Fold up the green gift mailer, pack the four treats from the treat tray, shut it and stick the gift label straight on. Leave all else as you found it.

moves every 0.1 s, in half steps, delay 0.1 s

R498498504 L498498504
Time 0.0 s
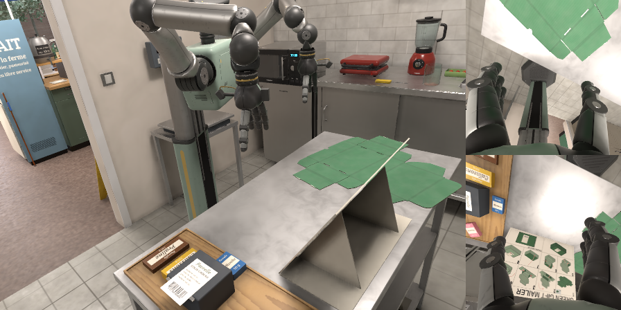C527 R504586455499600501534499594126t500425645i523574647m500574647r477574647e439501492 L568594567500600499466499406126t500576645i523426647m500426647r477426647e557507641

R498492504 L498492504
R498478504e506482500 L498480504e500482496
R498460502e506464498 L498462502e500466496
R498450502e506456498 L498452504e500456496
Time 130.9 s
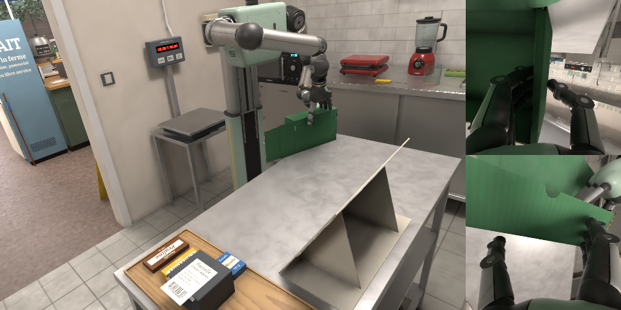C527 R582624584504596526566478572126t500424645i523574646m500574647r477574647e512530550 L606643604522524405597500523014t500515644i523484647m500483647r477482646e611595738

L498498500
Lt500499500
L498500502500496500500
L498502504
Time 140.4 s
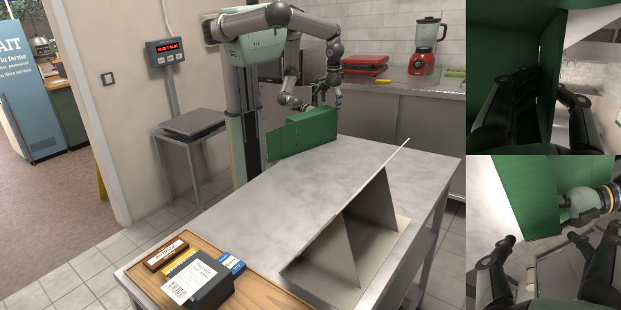C527 R601618603496599510466489593093t500442646i523601630m500553647r477599633e541517572 L606643603563524426576500565006t500511644i523489646m500487646r477486646e577609727

R498524500r500504496
R498524502r500503497
R496522502r500502498
R496516502
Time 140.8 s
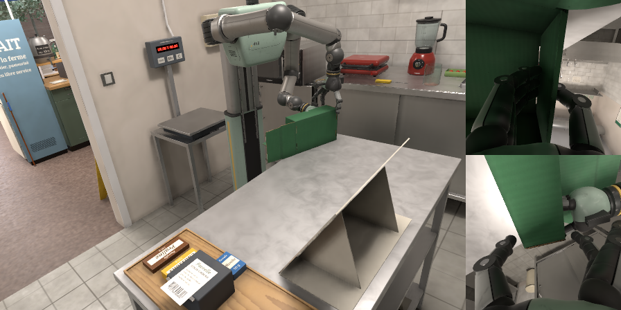C527 R601623603496599510466489593093t500444645i523603629m500555647r477602630e541520572 L606643603563524426576500565006t500511644i523489646m500487646r477486646e577609727

R496514502 Lt500492497
R498510502
hold
hold
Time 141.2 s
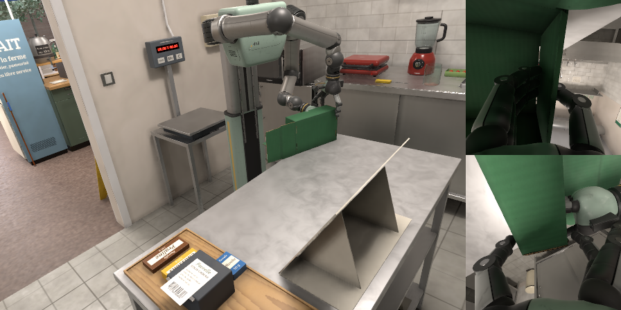C527 R601627604496599510466489593093t500444645i523603629m500555647r477602629e542522572 L606643603563524426576500565006t500511644i523489646m500487646r477486646e577609727

hold
hold
hold
R498498498
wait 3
R498498500t500503500m500497500
Rt500505500m500495500
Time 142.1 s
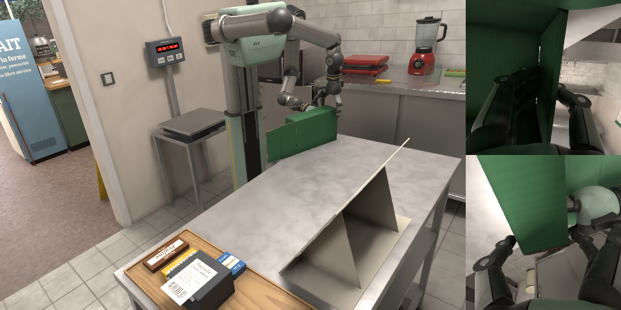C527 R601627603496599510466489593093t500444645i523603629m500554647r477602629e542522572 L606643603563524426576500565006t500511644i523489646m500487646r477486646e577609727

hold
Rm500495500
Rm500495500 Lr500507498
Rt500502500m500495500
Rt500503500m500501500
Rt500504500m500501500
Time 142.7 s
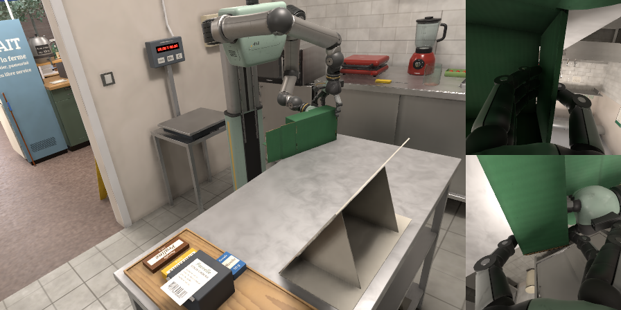C527 R601627603496599510466489593082t500449645i523603629m500549647r477602629e542522572 L606643603563524426576500565006t500511644i523489646m500487646r477487646e577609727

hold
Rt500503500
Rt500503500
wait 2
Rt500502500
hold
Rt500498500
Rt500506500i500498502m500486500r500498502
Rt500516498i500494505m500471497r500494505
Rt500524497m500461493
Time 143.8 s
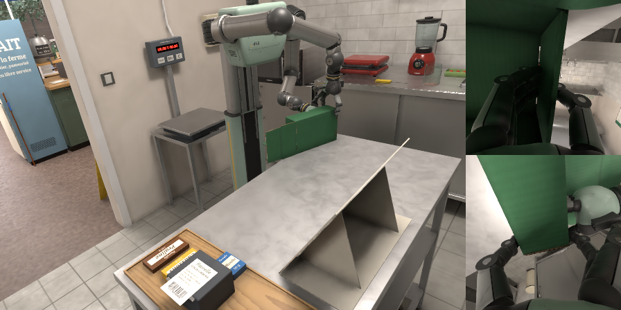C527 R601627603496599510466489593076t500454645i523602630m500548647r477602630e542522572 L606643603563524426576500565006t500511644i523489646m500487646r477487646e577609727

Ri500494505r500494505
Rt500530493i500494505m500467490r500494505
Rt500533492i500494505m500474492r500493505 Lt500489496i500504499r500507497
Ri500493505m500476493r500493505
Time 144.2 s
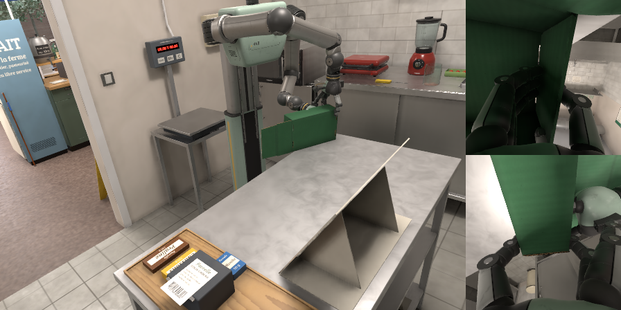C527 R601627602496600509466491593052t500458645i523594636m500528644r477593637e542522572 L606643603563524426576500565007t500512645i523490645m500488646r477487646e577609727

Rt500530493r500493504
Rm500476494r500493504
Ri500497502r500494503
Rt500530493i500496502r500494503
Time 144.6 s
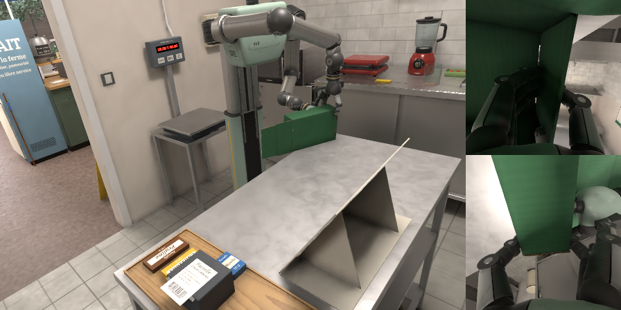C527 R601627602496600508466491593053t500458645i523590639m500528644r477585642e542522572 L606643603563524426576500565007t500512645i523490646m500488646r477487646e577609727

Rr500494503
hold
Ri500495503r500496502
Ri500494504
hold
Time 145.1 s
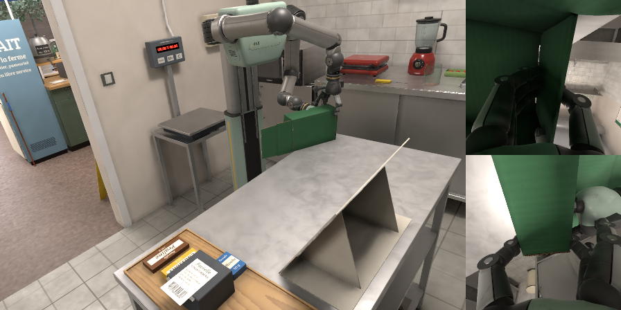C527 R601627602496600509466491593053t500458645i523587641m500529644r477579645e542522572 L606643603563524426576500565007t500512645i523490646m500488646r477487646e577609727

Ri500496502
Rt500516498i500500499m500487498
Rt500501500i500501499m500499500r500501500
Rt500499500m500499500
Ri500499501m500499500
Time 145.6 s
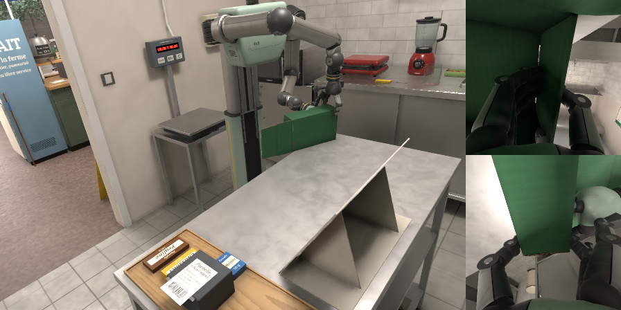C527 R601627603496600509466490593057t500456645i523586641m500531645r477579645e542522572 L606643603563524426576500565007t500512645i523490646m500488646r477487646e577609727

Rt500501500i500500501m500499500r500499500 Lt500489495i500503500m500503500r500508496
R498498502t500501500i500501500m500500499r500499500
Rt500497500i500503498m500504500r500501499
Rt500493500i500511492m500514501r500513493
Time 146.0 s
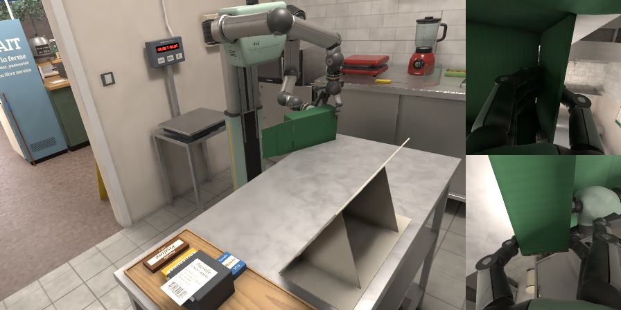C527 R601627603496599509465490593060t500454645i523585643m500531645r477578645e542522572 L606643603563524426576500565007t500512645i523490646m500488646r477487645e577609727

Rt500489500m500521501r500516491
Rt500488500i500517487m500525500r500515490
Rt500490500i500511491m500524498r500512491
Rt500495500i500506495m500510499r500509493
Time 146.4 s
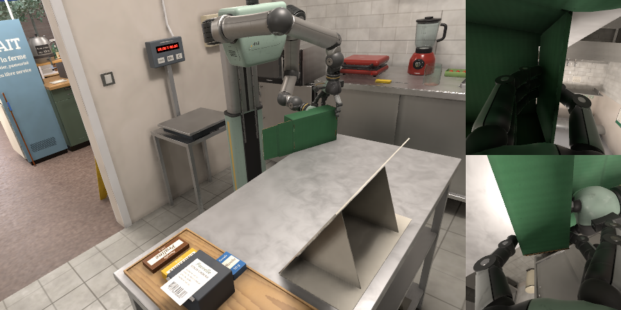C527 R601627603496599510465489593092t500444645i523599632m500554646r477594636e542522572 L606643603563524426576500564006t500512645i523489647m500488647r477487645e577609727

Rt500499500m500499501r500507495 Li500505498r500506498
Rt500501500m500493501r500504497
Rt500502500
Rt500502500
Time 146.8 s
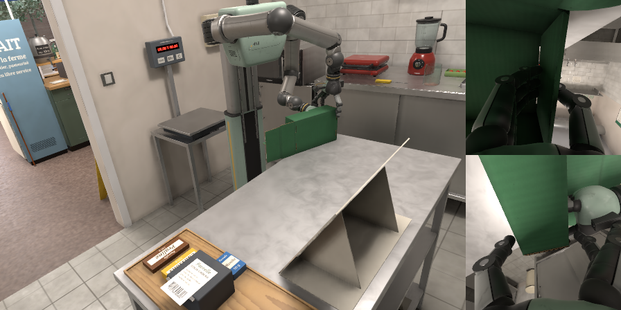C527 R601627603496599510466489593097t500442645i523602629m500557646r477602629e542522572 L606643603563524426576500565006t500512644i523489647m500488647r477487645e577609727

hold
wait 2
R502496504t500501500m500496500
R506496506500498498500t500503500m500494500
R506496506500496498500m500494500
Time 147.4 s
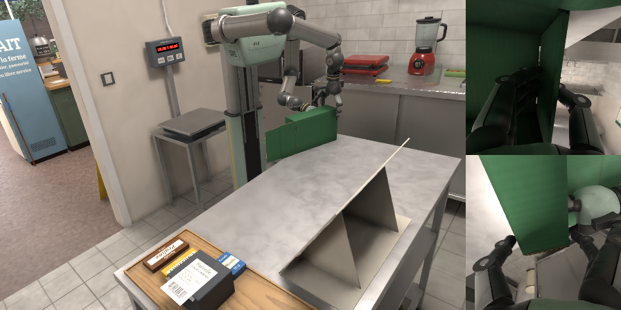C527 R602626604496599510465489593092t500444645i523602629m500553646r477602629e542522573 L606643603563524426576500565006t500512644i523489647m500488647r477487645e577609727

R504496504500496500500t500504500m500494501
Rm500494500
Rt500503500m500495500
Rt500503500m500499500
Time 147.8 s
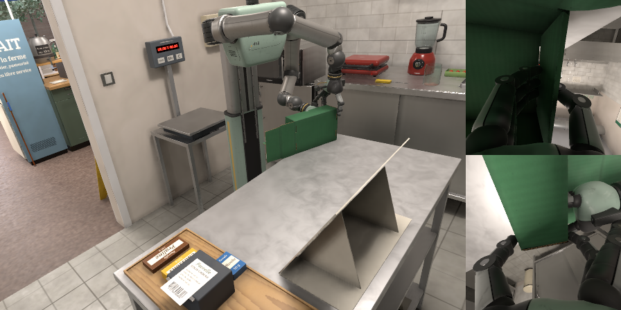C527 R603626604496599510463489592083t500447645i523602629m500547647r477602629e543522574 L606643603563524426576500565006t500512644i523489647m500488647r477487645e577609727

Rt500504500m500501500
Rt500504500
Rt500504500 Lm500504498r500506498
Rt500504500
hold
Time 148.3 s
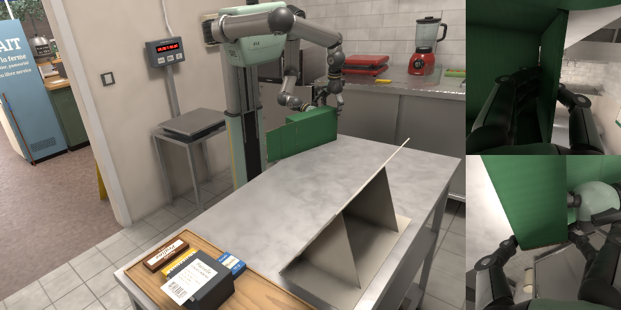C527 R603626604496599510463489592078t500452645i523602629m500547647r477602629e543522574 L606643603563524426576500565006t500512644i523489647m500488647r477487645e577609727

Rt500503500
Rt500498500m500499500
Rt500502500i500499501m500493500
Rt500508500i500496504m500484499r500497503
Rt500515499i500494505m500476497r500494505
Rt500515499i500493506m500476497r500492506
Rt500517498i500492506m500475496r500494505
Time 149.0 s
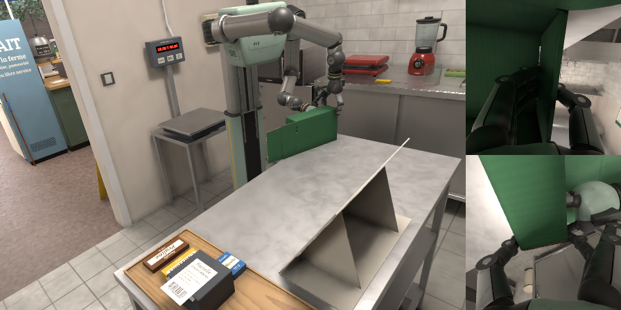C527 R603626604496599510463489592072t500454645i523597634m500544646r477599633e543522574 L606643603563524426576500565006t500511644i523489647m500488646r477487645e577609727

Rt500518498i500495504m500475496r500494505
Ri500496503r500493505
Rt500517498i500496502r500494504
hold
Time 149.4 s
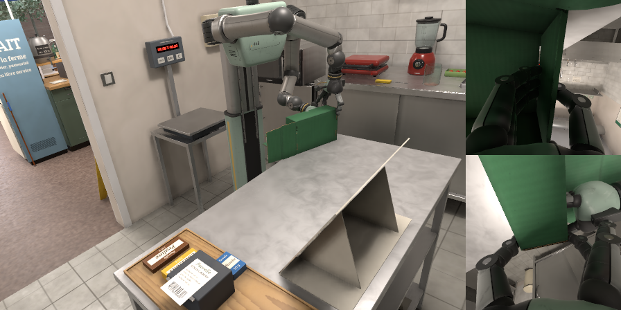C527 R603626604496599510463490593071t500455645i523590639m500544646r477589640e543522574 L606643603563524426576500565006t500511644i523489647m500488646r477487645e577609727

Rr500496502
Ri500495503r500496502
Ri500493504r500496502 Lt500491497r500505499
Rr500495502 Lt500493497i500504498m500503499r500504499
Lt500495498m500502500r500503499
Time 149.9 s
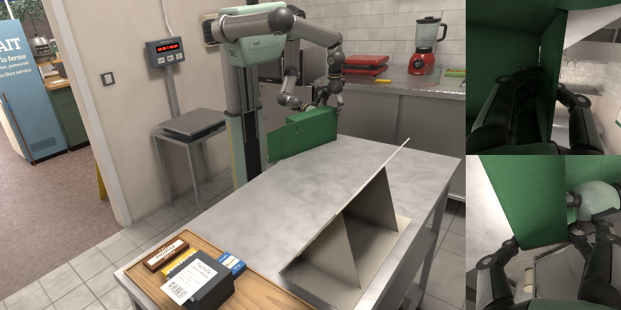C527 R603626604496599510463490593071t500455645i523583643m500544646r477585642e543522574 L606643603563524426576500565006t500511644i523489647m500488646r477487645e577609727

Rr500495502 Lt500496498i500503499m500501500
Ri500498500r500496502 Lr500502499
Lt500497498i500503499
Lt500497499
Rt500520497i500499500m500470494 Li500502499m500501499r500501500
Rt500527496m500460490
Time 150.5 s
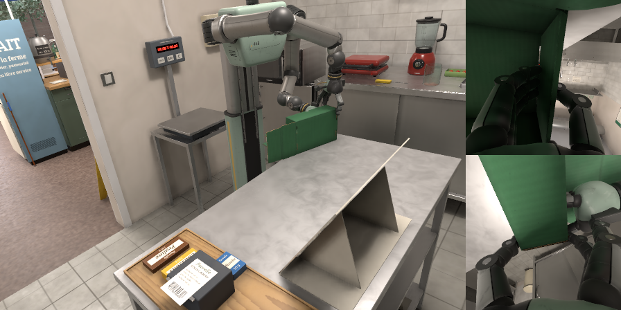C527 R603626604496599510463490593071t500455645i523579644m500544646r477578645e543522574 L606643603563524426576500565007t500512644i523489647m500487647r477487645e577609727

Rt500528495i500499501m500459489
Rm500459489 Lm500501500
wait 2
L498498502t500499500i500501500m500501500r500501500
L496498504t500501500i500501500m500500499r500501500
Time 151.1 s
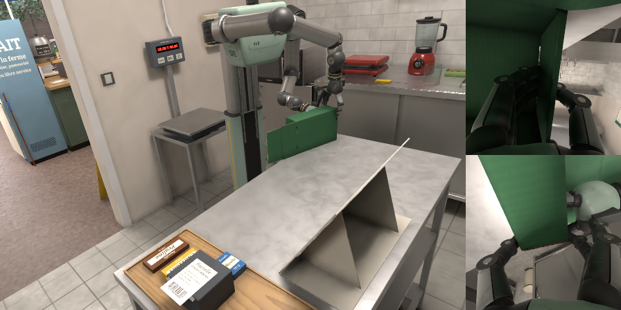C527 R603626604496599510464489593070t500455645i523578645m500543646r477578645e543522574 L606643603563524426576500565008t500512644i523488647m500487647r477486646e577609727

L494498504i500499500m500499500r500499500
Lt500501500
Rt500519495m500484495 L500500500t500502500i500499500m500498500r500497501
Rt500518495 L500500498i500499499r500496501
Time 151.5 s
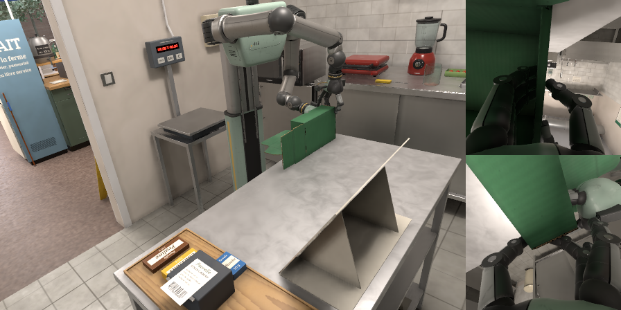C527 R604626604497599510464490593025t500470644i523578645m500513640r477578645e543522574 L605643604563524426576500564010t500513645i523486647m500486647r477487645e577609728

Rt500527492m500479492 Lt500504500i500497499m500496500r500493501
Rt500527491m500478491 Lm500497500r500492502
Rt500526491m500479491 Lm500499500r500492503
Rt500525491m500482492 Li500499500r500493503
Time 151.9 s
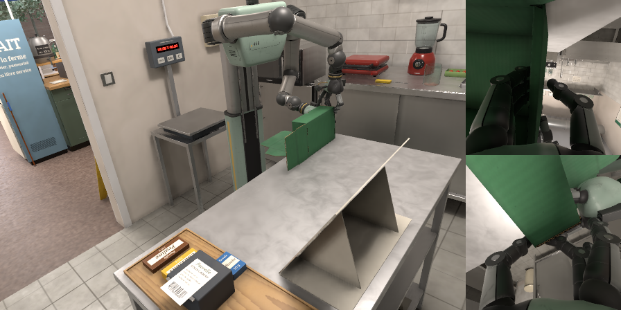C527 R604626603497600509464490593009t500478643i523578645m500504639r477578645e543522574 L604643604563524426577500564016t500516645i523482647m500482647r477484644e576609728

Rt500525491m500482491 Lr500493504
Li500501500r500492504
Rt500523490m500484491
R498498500500500500500
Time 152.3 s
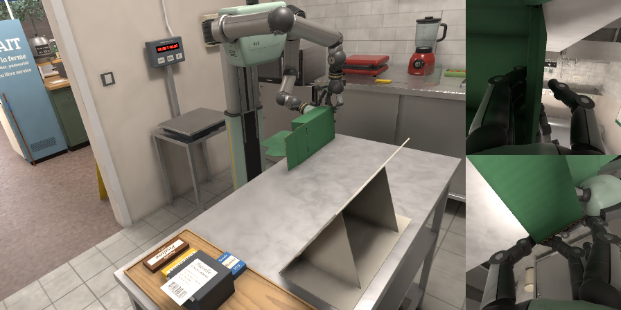C527 R604626603497600509464490593000t500482643i523578645m500500639r477578645e543522574 L604643604562523425577500564017t500517645i523481647m500482647r477483644e576609728

Li500502500r500492505
Rt500521491m500486492 Li500504499
Rt500521491m500485491 Lm500503499r500493504
R490500506 Li500505498m500504499
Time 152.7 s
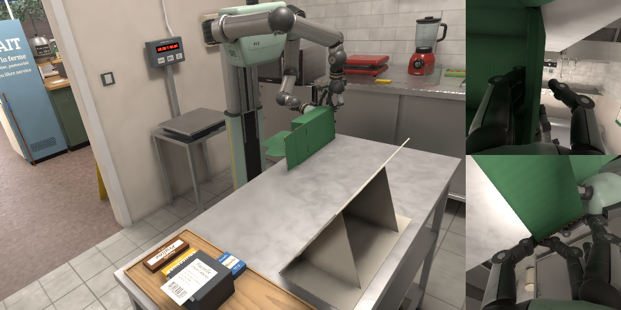C527 R605626603498600509464491593000t500486643i523578645m500497639r477578645e544522574 L604643604562523425577500564019t500517645i523480648m500480647r477481646e577609728

Rt500518492i500502499m500489493r500502499 Lt500497500i500504498m500502499r500495502
Rt500497500i500511494m500512505r500511494 L502500498t500496500i500503499r500497501
Rt500469503i500520488m500544509r500517490 L500500498t500496500
Rt500459502i500518489m500557507r500521486 L496498498t500496500i500502499
Rt500457500i500513491r500516489 L496496500t500496500r500498501
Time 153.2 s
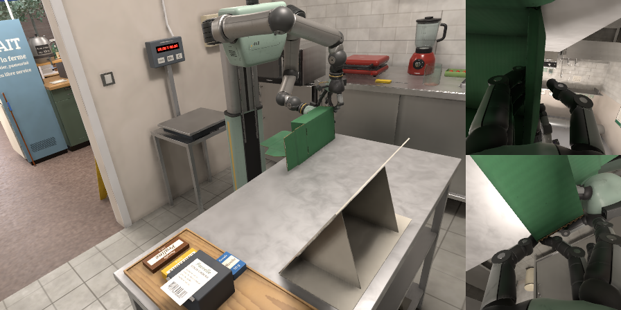C527 R604626603497600509464491593028t500474646i523591638m500520646r477590639e543522574 L604643604563523426576500564015t500514645i523481647m500481647r477479646e576609727

Rt500467496i500508493r500509493 Lt500499499i500502499
Rt500487498m500509499r500504497 Lt500495498i500504499m500503499r500502500
Rt500499499 Lt500492496i500506498m500505498r500504499
R496496502 Lt500490495i500507498m500506498r500505498
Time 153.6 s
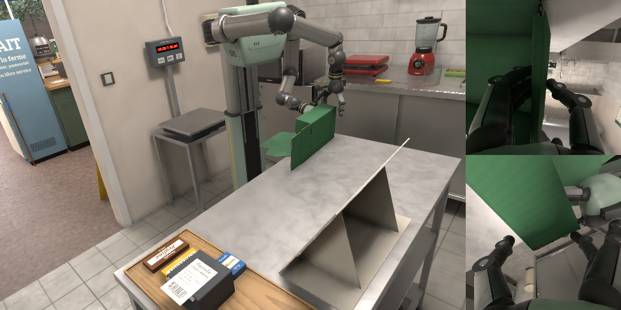C527 R604626603497600509464490593098t500439644i523601630m500554647r477602629e543522574 L604643604563524426576500565014t500513645i523482647m500482647r477479646e576609728

R492494506 Lt500491496r500504499
R490488506502500502500t500502500 Li500505499
R492482502 Lt500495498
R496476500500500500500 Li500505499m500503500r500501500
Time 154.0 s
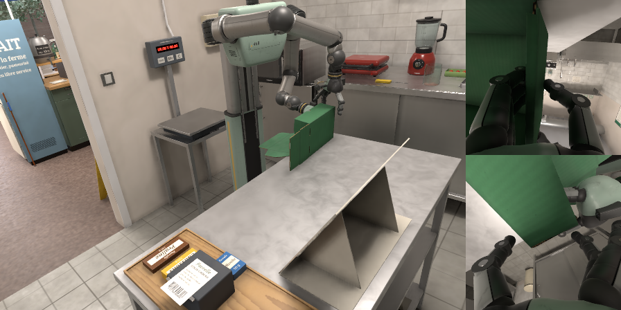C527 R603625604496599510464490593095t500443645i523602629m500555647r477603629e543521574 L604643604563524426576500565006t500508643i523484646m500485645r477483645e576609728

R498474502
R498472502 Lr500501500
R496474500 Lt500494498m500503499r500501500
R496478500 Lr500501500
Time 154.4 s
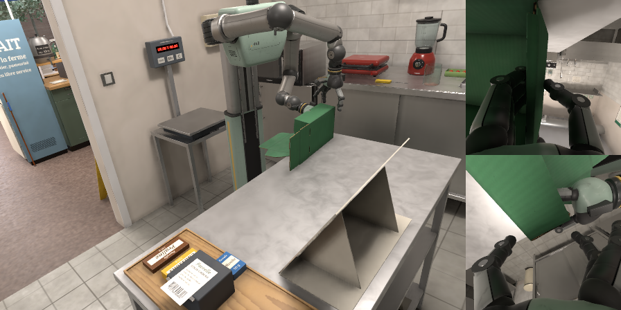C527 R603619604496599510464490593094t500444644i523603629m500555647r477603629e542518573 L604643604563524426576500565006t500509643i523485646m500485646r477484645e576609728

R498480500 Lm500504499
R498486500 Li500506499r500501500
hold
Li500506498
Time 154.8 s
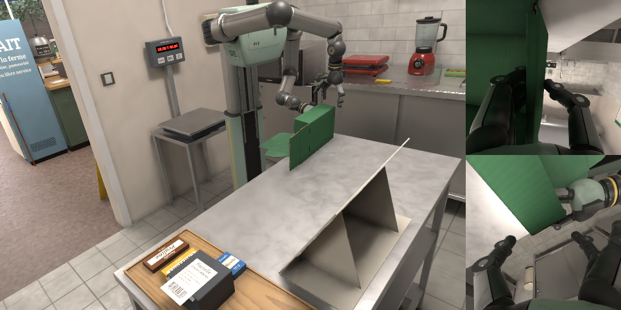C527 R603616604496599510464490593094t500444644i523603629m500555647r477603629e542516573 L604643604563524426576500565006t500508643i523484646m500485646r477485645e576609728

Lt500493498i500506498r500501500
hold
hold
Lt500493497i500507498m500505499r500502500
R502498488500494500500
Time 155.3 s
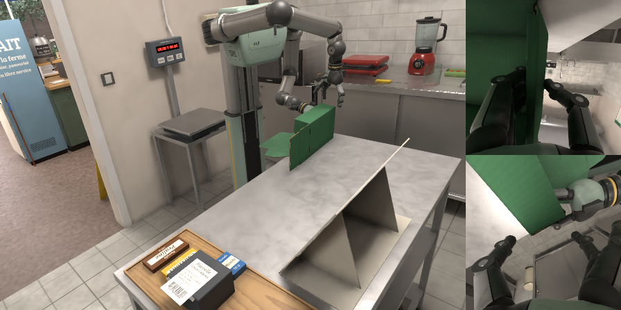C527 R603616604496599510464490593094t500444644i523603629m500555647r477603629e542516573 L604643604563524426576500565005t500508644i523485647m500485646r477485646e576609728

R510500462498482498500
R517502440496472498500
R521504432496468498500
R521502432498468498500
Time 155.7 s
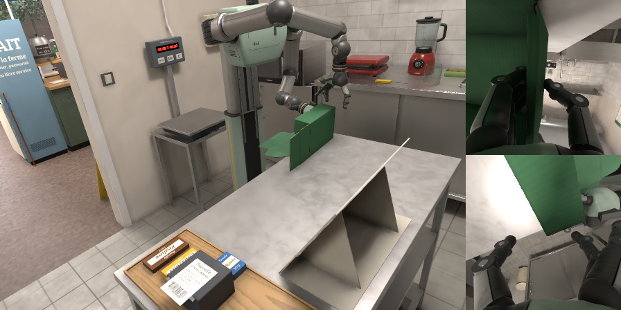C527 R607616593495600507447491585094t500444644i523603629m500555647r477603629e543515575 L604643604563524426576500565005t500508644i523485647m500485646r477485646e576609728

R519502436498470498500
R516506450496476498500
R506512474 L496498502t500492497m500506498r500503499
R498518496
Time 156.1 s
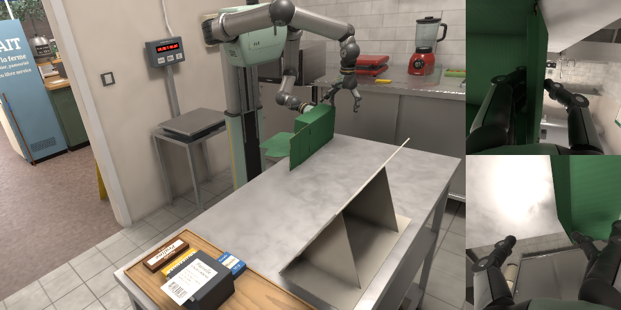C527 R611618582495600506434493575094t500444644i523603629m500555647r477603629e545515577 L604643604563524426576500565005t500508644i523485647m500486646r477486646e576609728

R496520502
R496516502
R494512502
hold
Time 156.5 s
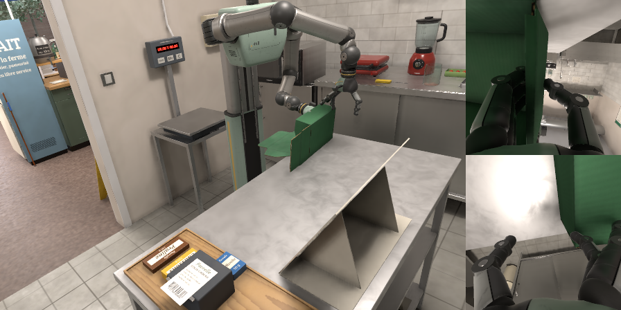C527 R611621582495600506434492575092t500444644i523603629m500553646r477603629e546517578 L603644604563525426576500565005t500508644i523485647m500486646r477486646e576609728

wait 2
R494508502m500503500
R494510502
Rm500504500
R494510504m500504501
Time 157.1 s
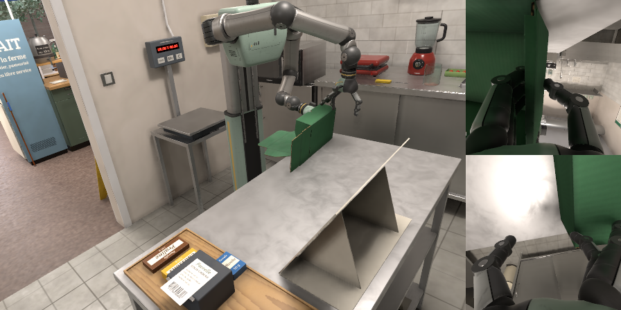C527 R611621582495600506434492575092t500443644i523603629m500553646r477603629e546518578 L603644604563525426576500565005t500508644i523485647m500486646r477486646e576609728

Rm500505501
R492510504
hold
Rm500506501
hold
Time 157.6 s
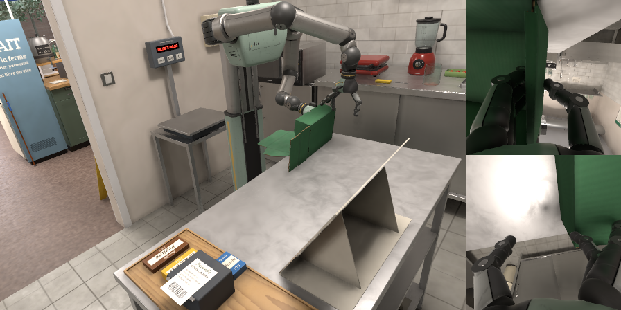C527 R611622582495600506434492575092t500443644i523603629m500553647r477603629e546518578 L603643604563524426576500565005t500508644i523485647m500486646r477486646e576609728

hold
Rm500506500
Lt500494498i500505499m500504499r500502499
Lt500496498i500504499m500503499r500501499
Lt500497499m500502499
R492508508m500507499 L496496500t500498499i500503499r500500499
R488508510 L494498504500502500500
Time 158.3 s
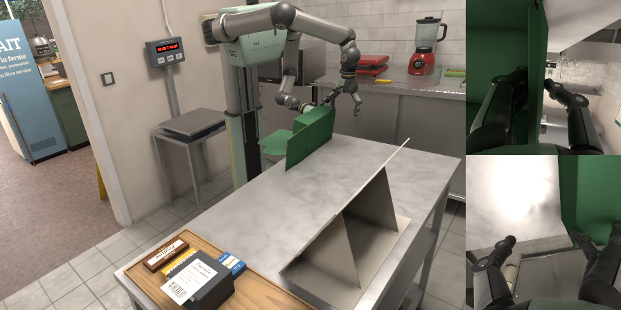C527 R611621582495600506434492575092t500443644i523603629m500553647r477603629e546518578 L603643604563524426576500565006t500509645i523485647m500485646r477485645e575609728

R486508512 L492498506t500498499m500502500r500499500
R486508512 L490498506500504500500m500501500
R488506512m500507500 L488498508r500498501
R490506510 L488500510500504500500
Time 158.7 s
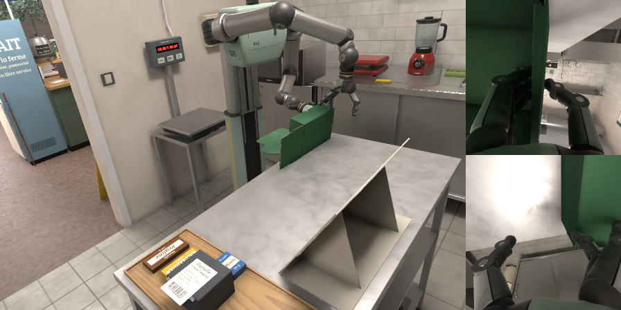C527 R609622583495600506434492575094t500443644i523603629m500555646r477603629e545517577 L602643605561524425578500563007t500510645i523485647m500486647r477485645e576608729

R492506508 L486500512500506500500
Rm500504500 L482498514500506498500t500498499
Rm500502500 L480498514500504498500i500502499
Rm500498501 L480500514500504500500
